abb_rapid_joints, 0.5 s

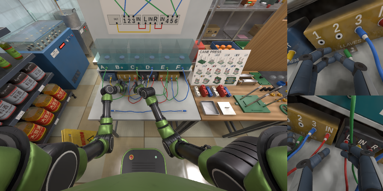R joints -25 12 100 21 -58 63, 683 42 878, 93 4 -36, 19 -90 39, 26, tips 0 -22 145, 12 21 146, -12 21 146. L joints 5 11 96 43 -69 37, 722 196 838, 91 0 -40, -17 -91 -37, 0, tips 0 5 142, 12 -17 146, -12 -4 143. Torso joints 508. Base. Head 0 55. Camera 105 0 1503, 57 0 -82, 0 -100 0
T_ROB_R: MoveAbsJ [-25.1,12.4,99.9,20.8,-57.6,62.5], vmax, fine, tool0;
T_ROB_R: g_MoveTo 26.0;
T_ROB_R: Set_thumb [0.0,-22.0,145.2];
T_ROB_R: Set_index [11.5,21.4,145.6];
T_ROB_R: Set_middle [-11.5,20.8,146.1];
T_ROB_L: MoveAbsJ [5.2,11.4,95.9,43.2,-69.5,36.8], vmax, fine, tool0;
T_ROB_L: g_MoveTo 0.0;
T_ROB_L: Set_thumb [0.0,5.2,142.5];
T_ROB_L: Set_index [11.5,-17.4,146.3];
T_ROB_L: Set_middle [-11.5,-4.0,142.6];
Set_torso [508.1];
Set_base [0.0,0.0,0.0];
Set_head [-0.1,54.9];

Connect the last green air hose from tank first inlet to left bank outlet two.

T_ROB_R: MoveAbsJ [-25.0,12.4,99.9,20.8,-57.6,62.5], vmax, fine, tool0;
T_ROB_R: Set_thumb [0.0,-22.6,145.2];
T_ROB_R: Set_index [11.5,21.4,146.6];
T_ROB_R: Set_middle [-11.5,21.8,146.4];
T_ROB_L: MoveAbsJ [4.0,10.9,100.3,41.4,-71.3,40.8], vmax, fine, tool0;
T_ROB_L: g_MoveTo 16.6;
T_ROB_L: Set_thumb [0.0,17.2,145.0];
T_ROB_L: Set_index [11.5,-16.2,146.3];
T_ROB_L: Set_middle [-11.5,-16.2,146.1];
